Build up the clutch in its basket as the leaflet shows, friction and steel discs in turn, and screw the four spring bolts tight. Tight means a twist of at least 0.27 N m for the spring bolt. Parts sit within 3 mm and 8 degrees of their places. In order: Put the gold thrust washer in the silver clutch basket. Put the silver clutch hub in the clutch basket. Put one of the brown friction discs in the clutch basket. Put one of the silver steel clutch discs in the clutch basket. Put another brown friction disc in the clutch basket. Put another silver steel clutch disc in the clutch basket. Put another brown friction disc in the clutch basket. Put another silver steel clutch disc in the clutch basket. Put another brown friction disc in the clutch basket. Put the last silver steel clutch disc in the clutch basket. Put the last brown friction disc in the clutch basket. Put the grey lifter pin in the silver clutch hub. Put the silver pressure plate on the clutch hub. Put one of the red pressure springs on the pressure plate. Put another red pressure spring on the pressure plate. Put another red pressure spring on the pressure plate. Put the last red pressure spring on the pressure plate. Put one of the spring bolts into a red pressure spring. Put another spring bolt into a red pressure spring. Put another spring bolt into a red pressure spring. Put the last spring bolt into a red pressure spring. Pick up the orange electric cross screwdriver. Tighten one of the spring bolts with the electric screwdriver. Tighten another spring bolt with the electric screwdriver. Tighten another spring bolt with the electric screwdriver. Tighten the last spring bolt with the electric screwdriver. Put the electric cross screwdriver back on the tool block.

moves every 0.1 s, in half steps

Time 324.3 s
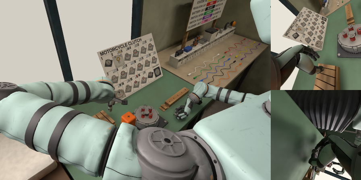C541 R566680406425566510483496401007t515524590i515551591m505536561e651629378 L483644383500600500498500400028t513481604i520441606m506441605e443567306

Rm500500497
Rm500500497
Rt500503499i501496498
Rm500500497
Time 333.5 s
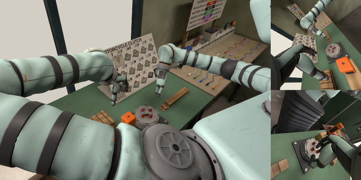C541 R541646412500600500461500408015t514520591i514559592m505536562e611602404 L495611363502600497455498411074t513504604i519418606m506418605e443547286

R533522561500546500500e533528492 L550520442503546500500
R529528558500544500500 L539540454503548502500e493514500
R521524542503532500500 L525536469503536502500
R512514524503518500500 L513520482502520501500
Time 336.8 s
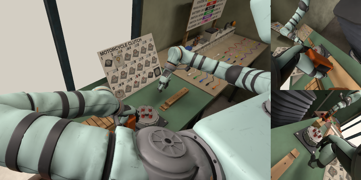C541 R547653424500600500434500425015t514520591i514559592m505536562e619608401 L502637353500600500428500431061t513497604i520423606m506424605e440560290

Lt500494500m500505500
Lt500495500i500503500m500505500
Lt500495500i500503500m500505500
Lt500495500i500503500m500505500
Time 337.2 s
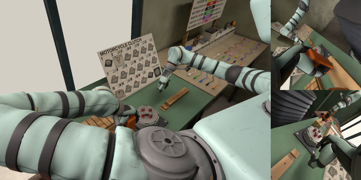C541 R547653424500600500434500425015t514520591i514559592m505536562e619608401 L502637353500600500428500431050t513491604i520426606m506430605e440560290

Lt500496500i500503500m500505500
Lt500496500i500503500m500505500
Lt500496500i500503500m500505500
Lt500496500i500504500m500505500
Lt500501500m500501500
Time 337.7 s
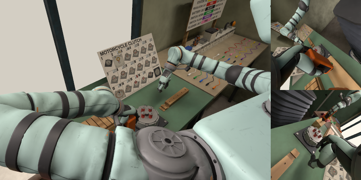C541 R547653424500600500434500425015t514520591i514559592m505536562e619608401 L502637353500600500428500431042t513487605i520431606m506435606e440560290

Li500504500
Li500505500
Li500505500
Li500506500
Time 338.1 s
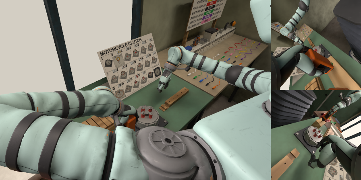C541 R547653424500600500434500425015t514520591i514559592m505536562e619608401 L502637353500600500428500431041t513489604i520436606m506435606e440560290

Lt500499500i500501499m500502499
Lt501489499i499505499m500506499
Lt501480496i499509498m500510497
Lt502474494i499512497m499512496
hold
Lt502475494i499513497m499513496
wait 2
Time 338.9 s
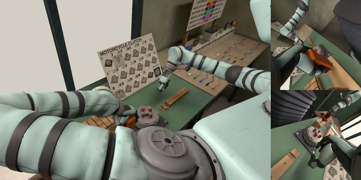C541 R547653424500600500434500425015t514520591i514559592m505536562e619608401 L502637353500600500428500431036t513486604i520437605m505437605e440560290

L501484498
L501470498
L504454498
L504446498
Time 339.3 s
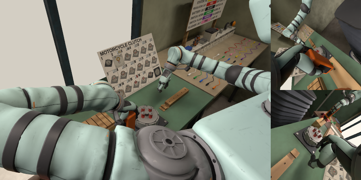C541 R547653424500600500434500424015t514520591i514559592m505536562e619608401 L502630353500600500428500431036t513486604i520437605m505437605e440557288

L504440498
R501498498 L503438500498498499500
L502430501495494496500
L504420505492490494500
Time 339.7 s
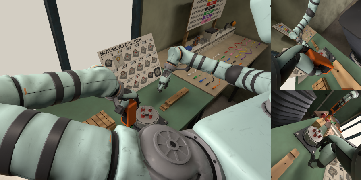C541 R547653424500600500434500424015t514520591i514559592m505536562e619608401 L502616353502600498430500429036t513486605i520437605m505437605e442551284

L520428530492482494500e512462524
L539446558492476497500e518462570
L552470578494474498500e527468599
L560486588497474500500
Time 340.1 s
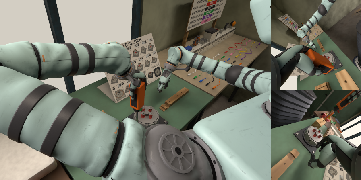C541 R546653424500600500434500424015t514520591i514559592m505536562e619608401 L511607367505600493444497417036t513486605i520437605m505437605e446543297

L562494592499474502500
L561496589502474501500
L561494589503474502500
L559494585503474502500
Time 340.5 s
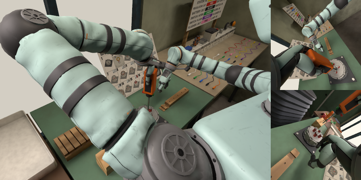C541 R547653424500600500434500424015t514520591i514559592m505536562e619608401 L524607388504600492461495408036t513486605i520437605m505437605e458538320

L549498568506470505500
L535502547511468508500
L516512522512478507500
L503520500509488504500
